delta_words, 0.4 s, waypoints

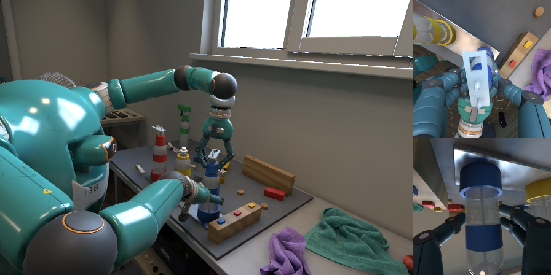R 41 413 680, 42 53 74, -87 0 49, 50, tips 0 -33 145, 12 34 146, -12 34 147. L 45 303 687, -3 100 2, 93 3 -36, 26, tips 0 22 145, 12 -21 146, -12 -22 147. Base. Camera 510, 2 31 95, 100 -8 0

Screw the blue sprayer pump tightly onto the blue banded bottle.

R right 0 tipaway 0 close 15t500509498i500492499m500492499 L left 1 down 2 cw 55 tipleft 1 close 15t500466482i500527489m500533484 B500500500
